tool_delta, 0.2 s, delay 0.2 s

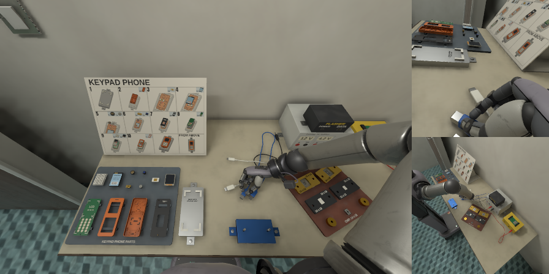R 135 570 205, -34 79 -51, -84 -1 55, 0, tips 17 29 103, 15 44 102, 6 37 55, -8 34 49. Base. Camera 588, 0 79 61, 100 0 0

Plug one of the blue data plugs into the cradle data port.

R501500499500500500509t495494501i498511503m500498505r500500505 B500500500
